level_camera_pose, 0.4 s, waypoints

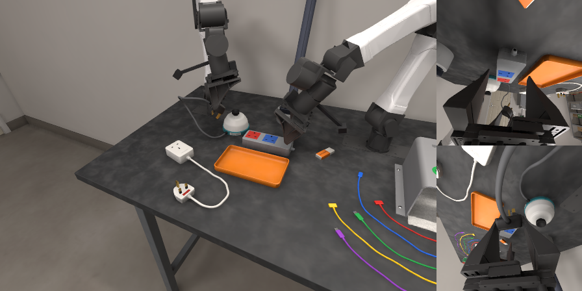R -34 350 715, 18 96 -19, -8 21 97, 49. L 201 434 641, -50 82 26, -45 0 -89, 75. Camera 1297, -4 58 81, 100 6 0
R491587429518596481492521597049 L550608410450582526455500411075

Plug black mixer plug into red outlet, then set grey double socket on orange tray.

R492587429518597481492521598039 L547620412451583526454500411075
